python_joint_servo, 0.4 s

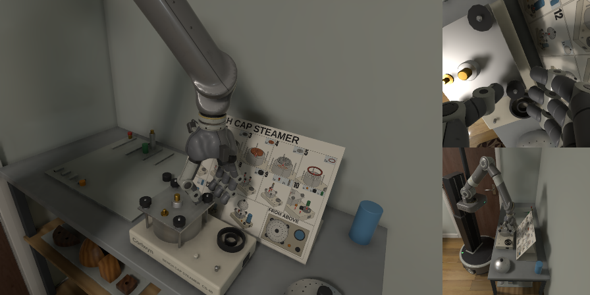R joints -12 36 -23 110 11 44 -34, 568 -60 946, 0 0 -100, 100 -4 0, 35, tips 0 -30 176, 30 27 178, 0 28 178, -30 28 178. Torso joints 834. Base. Camera 282 -511 1342, 51 73 -45, 84 -54 7
arm.servo_j([-0.215, 0.634, -0.407, 1.923, 0.191, 0.770, -0.592])
arm.gripper.move(0.035)
arm.move_thumb(0.000, -0.030, 0.176)
arm.move_index(0.030, 0.027, 0.178)
arm.move_middle(0.000, 0.028, 0.178)
arm.move_ring(-0.030, 0.028, 0.178)
torso.move(0.834)
base.move(0.000, 0.000, 0.000)

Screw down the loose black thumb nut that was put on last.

arm.servo_j([-0.133, 0.627, -0.303, 1.922, 0.108, 0.737, -0.879])
arm.move_index(0.030, 0.028, 0.178)
arm.move_middle(0.000, 0.029, 0.178)
arm.move_ring(-0.030, 0.027, 0.178)
